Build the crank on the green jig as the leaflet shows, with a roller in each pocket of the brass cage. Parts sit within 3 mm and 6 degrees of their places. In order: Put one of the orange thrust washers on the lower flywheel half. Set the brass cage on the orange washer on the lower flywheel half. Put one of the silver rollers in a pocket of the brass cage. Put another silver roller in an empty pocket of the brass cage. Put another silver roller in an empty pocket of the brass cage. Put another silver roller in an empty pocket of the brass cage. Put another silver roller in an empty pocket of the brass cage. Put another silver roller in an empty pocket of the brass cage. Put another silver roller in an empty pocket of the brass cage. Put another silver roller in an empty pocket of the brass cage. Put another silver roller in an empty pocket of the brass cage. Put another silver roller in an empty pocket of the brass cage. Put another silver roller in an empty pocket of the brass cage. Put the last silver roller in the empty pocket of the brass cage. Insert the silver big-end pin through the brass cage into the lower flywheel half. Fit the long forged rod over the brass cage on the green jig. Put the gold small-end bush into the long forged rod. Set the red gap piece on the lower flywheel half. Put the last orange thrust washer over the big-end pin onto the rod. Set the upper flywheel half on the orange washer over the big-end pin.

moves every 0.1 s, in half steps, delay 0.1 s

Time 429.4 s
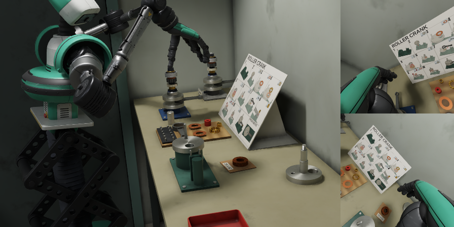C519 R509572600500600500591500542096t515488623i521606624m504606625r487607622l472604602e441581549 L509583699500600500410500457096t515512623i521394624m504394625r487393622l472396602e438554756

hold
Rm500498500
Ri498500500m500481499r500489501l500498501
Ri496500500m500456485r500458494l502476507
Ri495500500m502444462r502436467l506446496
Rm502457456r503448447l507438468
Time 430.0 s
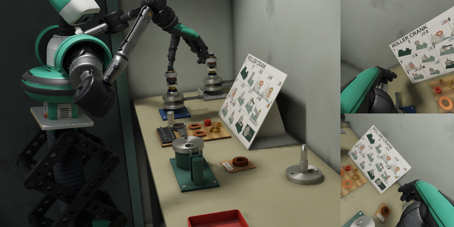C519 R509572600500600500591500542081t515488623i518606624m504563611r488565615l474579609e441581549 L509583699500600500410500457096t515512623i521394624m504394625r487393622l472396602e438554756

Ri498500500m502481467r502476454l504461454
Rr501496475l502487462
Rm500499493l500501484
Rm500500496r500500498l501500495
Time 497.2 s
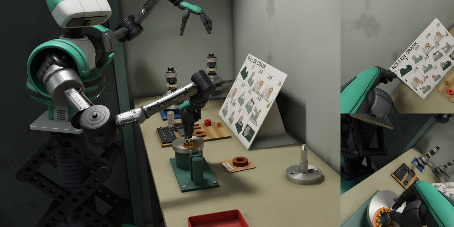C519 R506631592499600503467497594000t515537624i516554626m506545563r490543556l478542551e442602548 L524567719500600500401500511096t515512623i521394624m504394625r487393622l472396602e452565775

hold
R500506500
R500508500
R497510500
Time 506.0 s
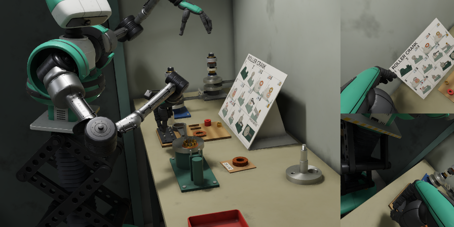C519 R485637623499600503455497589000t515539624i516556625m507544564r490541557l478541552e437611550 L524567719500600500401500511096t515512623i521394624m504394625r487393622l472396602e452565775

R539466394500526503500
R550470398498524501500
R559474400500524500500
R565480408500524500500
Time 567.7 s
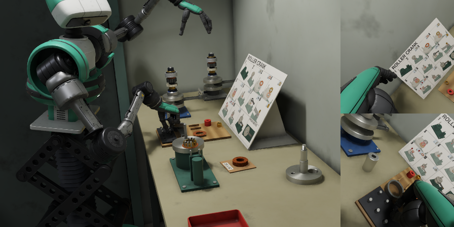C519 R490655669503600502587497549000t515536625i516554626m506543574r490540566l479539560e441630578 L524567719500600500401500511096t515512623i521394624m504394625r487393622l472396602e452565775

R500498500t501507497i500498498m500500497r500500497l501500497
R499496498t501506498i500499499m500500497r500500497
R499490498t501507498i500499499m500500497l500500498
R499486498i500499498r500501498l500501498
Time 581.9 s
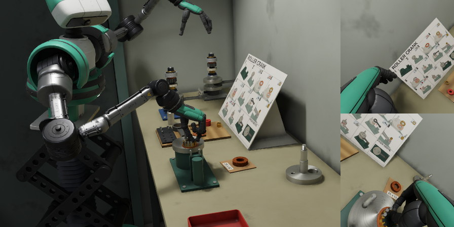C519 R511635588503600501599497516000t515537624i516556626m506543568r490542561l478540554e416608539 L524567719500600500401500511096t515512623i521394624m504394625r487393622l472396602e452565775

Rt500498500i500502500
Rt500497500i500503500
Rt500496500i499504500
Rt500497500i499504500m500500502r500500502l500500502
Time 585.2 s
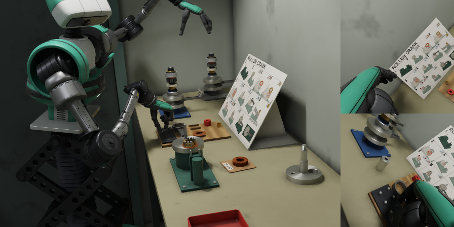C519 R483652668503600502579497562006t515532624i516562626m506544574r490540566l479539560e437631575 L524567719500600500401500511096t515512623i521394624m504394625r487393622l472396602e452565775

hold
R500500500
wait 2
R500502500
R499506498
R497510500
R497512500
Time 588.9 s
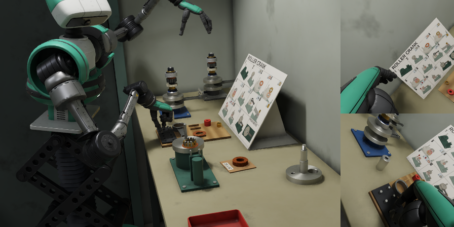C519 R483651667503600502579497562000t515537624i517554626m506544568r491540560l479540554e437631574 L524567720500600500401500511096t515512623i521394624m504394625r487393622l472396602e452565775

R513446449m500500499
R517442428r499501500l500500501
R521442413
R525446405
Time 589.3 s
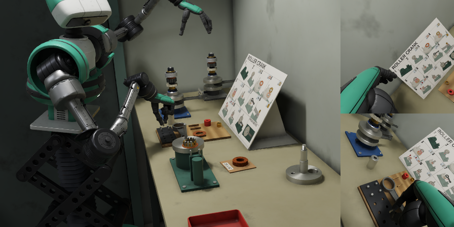C519 R486639653503600502579496562000t515536625i516554626m506544567r490541560l478540554e436625564 L524567720500600500401500511096t515512623i521394624m504394625r487393622l472396602e452565775

R525448402t501507498i501493498r500501500
R525452402498504501500t501508497i501492497r500501499l500500499
R525456399498512501500t502505498i501495498
R526460396498520501500t501506498i501494498
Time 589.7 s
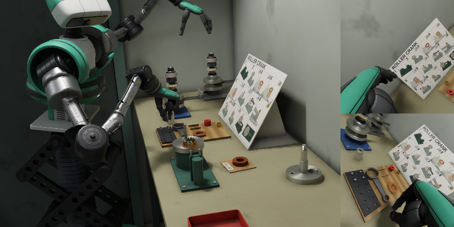C519 R491630633503600502581497559000t515537624i516554626m506544567r490542559l478540554e431616551 L524567719500600500401500511096t515512623i521394624m504394625r487393622l472396602e452565775

R526462396500528500500t501505499i501495499l501500500
R526466396500532500500r500500501
R526472396498534501500i501494498m500500501l501500501
R526478393498534501500
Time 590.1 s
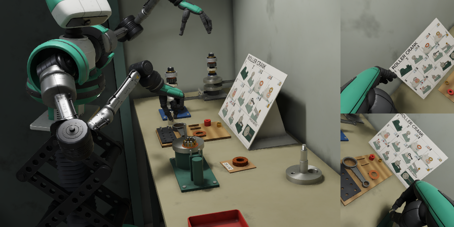C519 R496622612503600501591497541000t516537624i516554626m506544567r490542560l479540554e422608541 L524567719500600500401500511096t515512623i521394624m504394625r487393622l472396602e452565775

R528486392500534500500
R527502398500532500500e449452467
R523522409498528501500
R517536431498522501500
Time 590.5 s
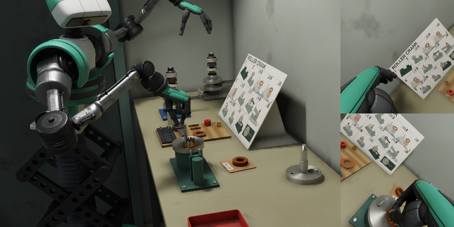C519 R501622592503600501598497520000t516536625i516554626m506544568r490542560l479540554e412598534 L524567719500600500401500511096t515512623i521394624m504394625r487393622l472396602e452565775

R510542461500514500500
R503532485
R499518496
hold
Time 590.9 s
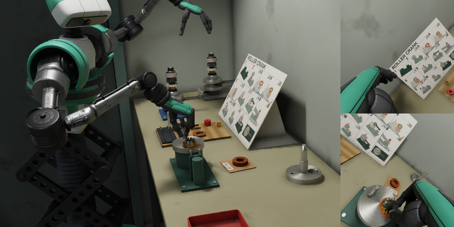C519 R502629586503600501599497514000t516536625i516554626m506544568r490542560l479540555e409597533 L524567719500600500401500511096t515512623i521394624m504394625r487393622l472396602e452565775

hold
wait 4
R500502500
R498506501
R498510501
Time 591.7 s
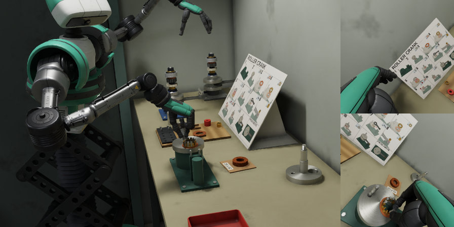C519 R502629586503600501599497514000t516536625i516554626m506544568r490542560l479540554e409597533 L524567719500600500401500511096t515512623i521394624m504394625r487393622l472396602e452565775

R498510501
R500512500
R500510500
hold
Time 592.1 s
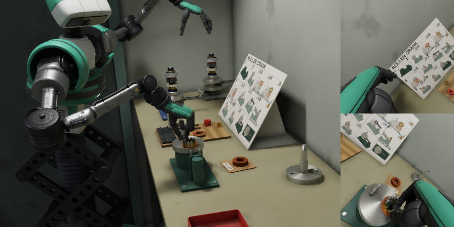C519 R502632586503600501599497514000t516536625i516554626m506544568r490542560l479540554e408598534 L524567719500600500401500511096t515512623i521394624m504394625r487393622l472396602e452565775

R500504500
R500508500
R498510501
R500512503
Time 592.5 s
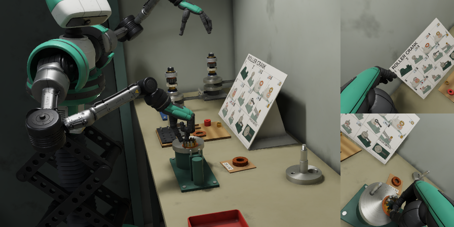C519 R502633586503600501599497514000t516536625i516554626m506544568r490542560l479540555e408598534 L524567719500600500401500511096t515512623i521394624m504394625r487393622l472396602e452565775

hold
R500504500
R500498500t502507498
hold
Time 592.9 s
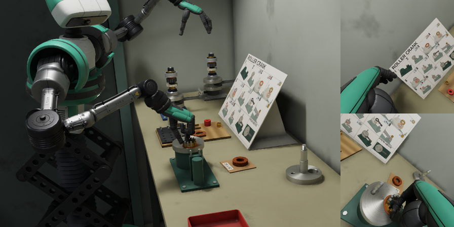C519 R502634586503600501599497514000t515536625i516554626m506544568r490542560l479540555e408598534 L524567719500600500401500511096t515512623i521394624m504394625r487393622l472396602e452565775

R500500500
hold
hold
hold
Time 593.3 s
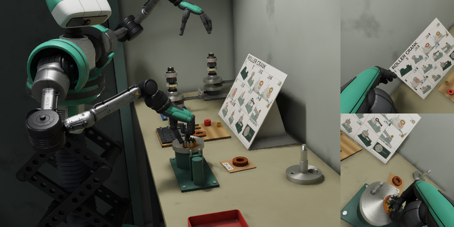C519 R502634586503600501599497514000t516537624i516554626m506544568r490542560l479540555e408598534 L524567719500600500401500511096t515512623i521394624m504394625r487393622l472396602e452565775

Rt501505499i501495499
Rt500503499i500497499
Rt500501500i500499500
Rt500499500i500501500
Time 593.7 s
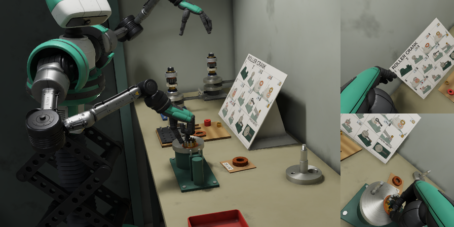C519 R502634586503600501599497514000t516536625i516555626m506544568r490542560l479540555e408598534 L524567719500600500401500511096t515512623i521394624m504394625r487393622l472396602e452565775

Rt500498500i500502500
Rt500497500
Rt500497500i499503500
R500498500t500496500i499506500m500500502r500500502l500500502
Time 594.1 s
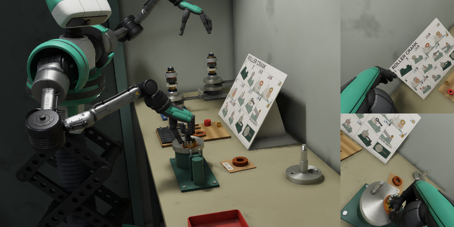C519 R502634586503600501599497514001t516534625i516556626m506544568r490542560l479540555e408598534 L524567719500600500401500511096t515512623i521394624m504394625r487393622l472396602e452565775

Rt499498500m500499503l500499503
Rm500499504r500500503l500499504
Rm500499503
Rm500500502r500500502
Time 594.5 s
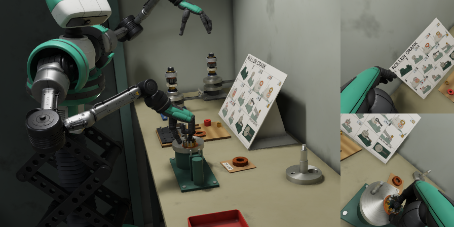C519 R502634586503600501599497514006t515531625i515561626m506543571r490542563l478539558e408598534 L524567719500600500401500511096t515512623i521394624m504394625r487393622l472396602e452565775

Rm500500502r500500502l501500501
Rm500501502
Rr500499501
R500488500r500499501
R498466501
R497444512499504498500r500499501
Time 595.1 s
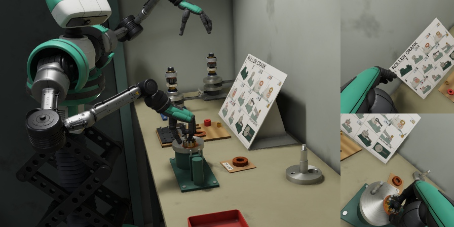C519 R502633586503600501599497514007t515531625i515562626m507544574r490541565l479539559e408598534 L524567719500600500401500511096t515512623i521394624m504394625r487393622l472396602e452565775

R494430535500514500500
R491436560500524500500
R488458585498528501500
R486484602498530501500
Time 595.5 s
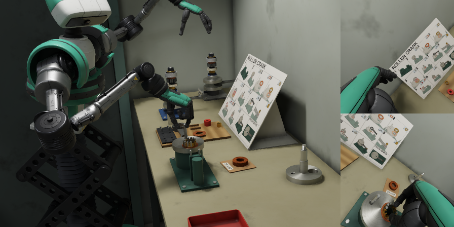C519 R501620595503600500600497503007t515531625i515562626m506544574r490540566l479539559e421605539 L524567719500600500401500511096t515512623i521394624m504394625r487393622l472396602e452565775

R484502609500530500500
R482516608500530500500
R481524606500528500500
R483530605500528500500e583510580
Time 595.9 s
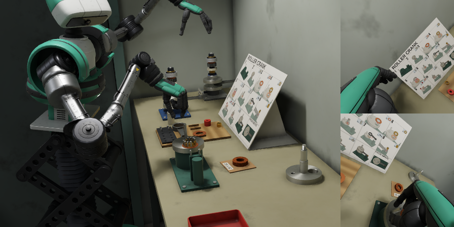C519 R498621616503600500598497482007t515531625i515562626m506544574r490540566l479539559e440615556 L524567719500600500401500511096t515512623i521394624m504394625r487393622l472396602e452565775

R483534602500526500500e598444548
R484538596501526502500e611392535
R486544592500528503500e609382552
R484548594500530503500e594400584
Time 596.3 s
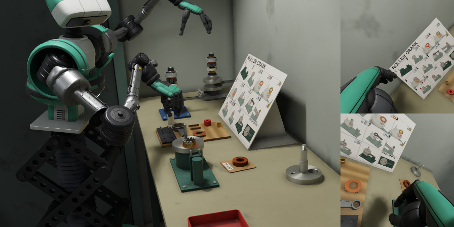C519 R495628637504600499593496464007t515531625i515562626m506544574r490540566l479539559e461600567 L524567719500600500401500511096t515512623i521394624m504394625r487393622l472396602e452565775

R483550595501530502500e575426606
R483550595501530502500e555454617
R485554595501530502500e536478621
R486552592501528502500e520496619
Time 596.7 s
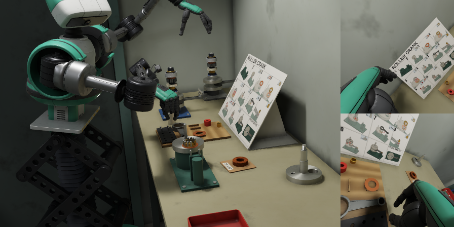C519 R492639656503600498583496445007t515531625i515562626m506544574r490540566l479539559e473589590 L524567720500600500401500511096t515512623i521394624m504394625r487393622l472396602e452565775

R485552585503526500500e505510608
R487550571502522499500e496520589
R491542550e490524561
R495532532500504500500e489526534
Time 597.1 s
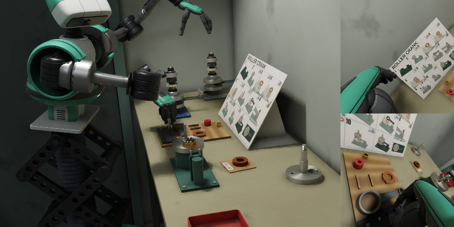C519 R489649673502600497573496431007t515531625i515562626m506544574r490540566l479539559e473592609 L524567720500600500401500511096t515512623i521394624m504394625r487393622l472396602e452565775

Re493518513
R500504503
hold
R500500500
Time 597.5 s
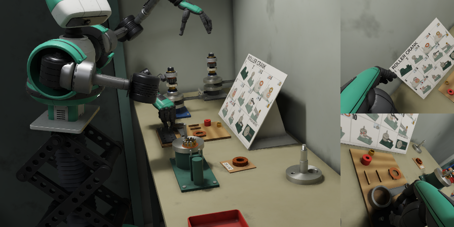C519 R489652675502600497572497431007t515531625i515562626m506544574r490540566l479539559e472594610 L524567719500600500401500511096t515512623i521394624m504394625r487393622l472396602e452565775

hold
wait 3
R497504500
R496510501
R497512502
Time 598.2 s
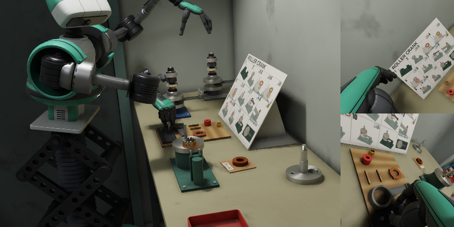C519 R489653675502600498572497431007t515531625i515562626m506544574r490540566l479539559e472595610 L524567720500600500401500511096t515512623i521394624m504394625r487393622l472396602e452565775

R500512500
R500512500
R499512498e494516499
R500500500e500500500
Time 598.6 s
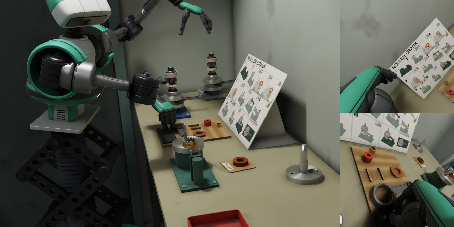C519 R489655676502600498572497431006t514532624i515562626m506544574r490540566l479539559e472596611 L524567720500600500401500511096t515512623i521394624m504394625r487393622l472396602e452565775

Ri500500499
hold
hold
hold
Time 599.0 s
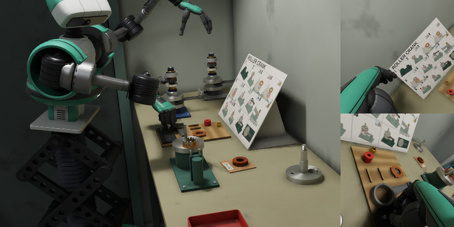C519 R489655676502600498572497431006t515532625i515562625m507544574r490540566l479539559e472596611 L524567720500600500401500511096t515512623i521394624m504394625r487393622l472396602e452565775

hold
hold
R498498501e496512498
hold
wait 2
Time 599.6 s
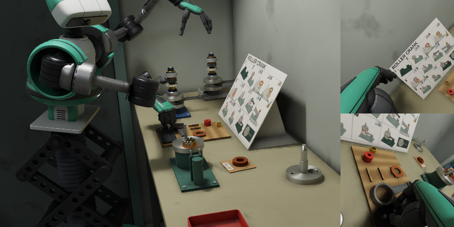C519 R489655676502600498572497431006t515532625i515562625m507544574r490540566l479539559e471597611 L524567720500600500401500511096t515512623i521394624m504394625r487393622l472396602e452565775

Rt500506500i500496501
hold
Rt500506500i500495500
Rt500506500i501492500
Rt500505500
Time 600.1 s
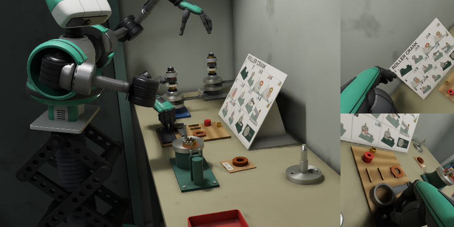C519 R489655676502600498572497431000t515537625i516557626m506544574r490540566l479539559e471597611 L524567720500600500401500511096t515512623i521394624m504394625r487393622l472396602e452565775

Rt501503499i501496499
R499500498t501508497i501493497m500500498r500500498l500500499
Rt502510496i502491496m500500497r500500497l500500497
R500498500t501510496m500500497
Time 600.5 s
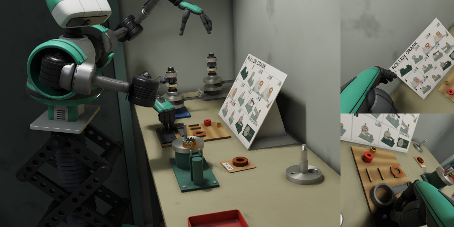C519 R489655676502600498572497431000t515538625i516556626m507544573r490540565l479539558e471597610 L524567720500600500401500511096t515512623i521394624m504394625r487393622l472396602e452565775

R500494500t501511497i502490497m500500497r500500497
R500490500m500500497r500500497l501501498e504490499
R500486500i501490497m500500497l501501498e506484501
R498480494m500500497r500500497l501501498e508476494
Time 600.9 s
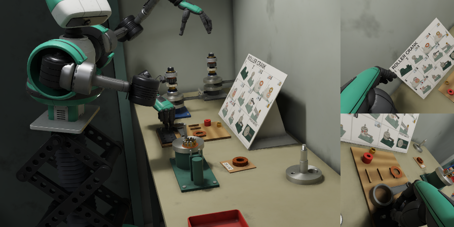C519 R489653676502600498572497431000t514539625i517556626m507544569r490540561l479540555e472596611 L524567720500600500401500511096t515512623i521394624m504394625r487393622l472396602e452565775

R495472481m500500497l500500498e512466483
R491464459500498500500m500500497r500501497l500500498e515456461
R487458434500494500500e519432437
R484454414500490500500t502510496m500500497r500501498l500501498e517408421
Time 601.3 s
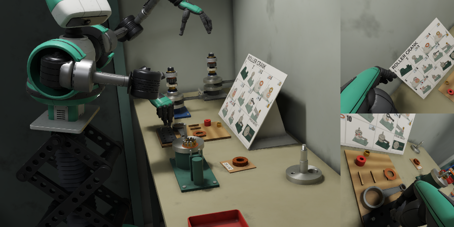C519 R487647668503600498574497433000t514539625i516556626m507544566r490541558l479540553e475586603 L524567720500600500401500511096t515512623i521394624m504394625r487393622l472396602e452564775

R485454400498488501500e507396408
R489454395500488503500e491408398
R493456391500488503500t502510497m500501499r499501499l500501499e476410392
R499460392498488501500e464424389
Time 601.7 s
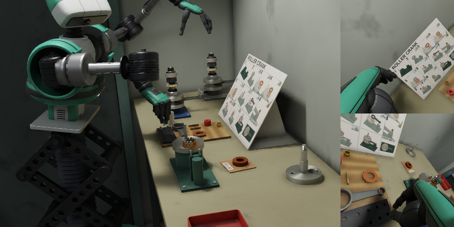C519 R485638648503600499579497439000t515539624i516556626m507544563r490541557l478541551e474567583 L524567720500600500401500511096t515512623i521394624m504394625r487393622l472396602e452564775

R506460391498488501500e448442381
R512462392498488501500r500502499e433462375
R518464392498488501500e418472379
R523468393498488501500e406486386
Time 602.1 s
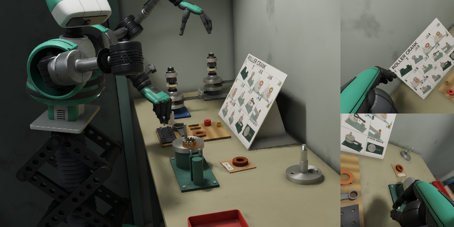C519 R487630626502600499584497446000t515539624i516556626m507545563r490543556l478542551e461558559 L524567719500600500401500511096t515512623i521394624m504394625r487393622l472396602e452565775

R530468395500488500500e391502387
R536476396500488500500
R546478396499488498500
R546490400499488498500
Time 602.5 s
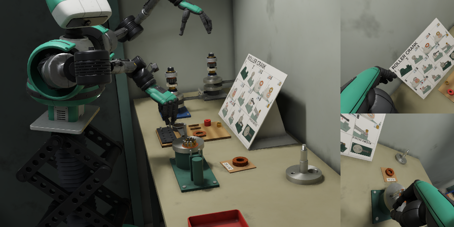C519 R494625605502600499589497454000t515539624i516556626m507545563r490543556l478542551e439560539 L524567719500600500401500511096t515512623i521394624m504394625r487393622l472396602e452565775

R548500409500488500500
R539514429500492500500
R527526453
R514526479499498498500e493504498
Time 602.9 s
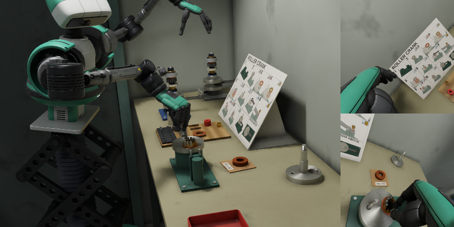C519 R502627590502600499591498459000t515539624i516556626m507545563r490543556l478542551e426565533 L524567719500600500401500511096t515512623i521394624m504394625r487393622l472396602e452565775

R505514493t503509497
hold
hold
R500500500
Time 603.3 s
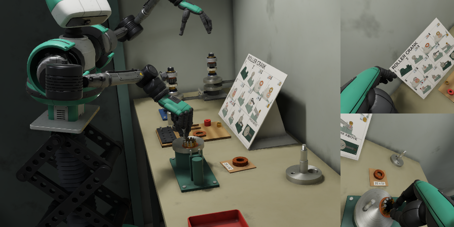C519 R502629589503600499591497460000t516539624i516556626m507545563r490543556l478542551e426565533 L524567720500600500401500511096t515512623i521394624m504394625r487393622l472396602e452565775

hold
R500500500
hold
hold
